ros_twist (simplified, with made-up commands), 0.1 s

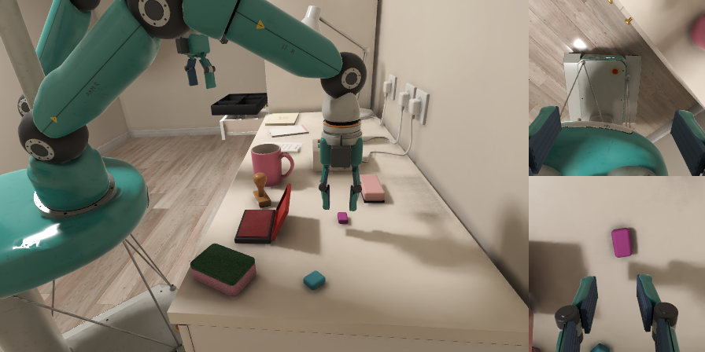R 456 -552 63, 0 0 -100, 63 -78 0, 37. L 431 -82 249, 0 0 -100, 0 -100 0, 96. Camera 50 -881 367, 52 74 -42, 79 -61 -8

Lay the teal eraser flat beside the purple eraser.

right_twist: {linear: {x: -0.151, y: -0.073, z: 0.024}, angular: {x: -0.01, y: -0.01, z: -0.74}}
right_gripper: {position: 0.046}
left_twist: {linear: {x: 0.000, y: 0.000, z: 0.000}, angular: {x: 0.00, y: 0.00, z: 0.00}}
left_gripper: {position: 0.096}
